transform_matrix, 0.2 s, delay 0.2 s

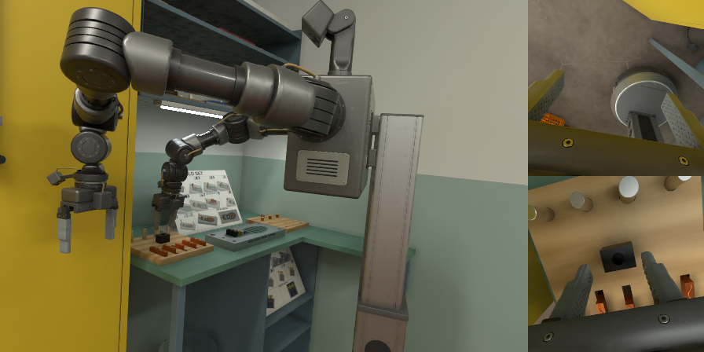R 660 -112 89, 20 -5 -98, -28 -96 0, 56. L 519 362 170, 0 0 -100, 0 -100 0, 110. Base. Camera -79 934 409, 32 -94 -9, -94 -33 8
right matrix: 0.939 -0.280 0.199 0.660 -0.274 -0.960 -0.054 -0.112 0.206 -0.003 -0.979 0.089; gripper: 0.056
left matrix: 1.000 0.000 0.001 0.519 0.000 -1.000 -0.002 0.362 0.001 0.002 -1.000 0.170; gripper: 0.110
base: 0.000 0.000 0.000

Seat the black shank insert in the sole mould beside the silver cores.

right matrix: 0.939 -0.280 0.199 0.661 -0.275 -0.960 -0.054 -0.113 0.206 -0.004 -0.979 0.078
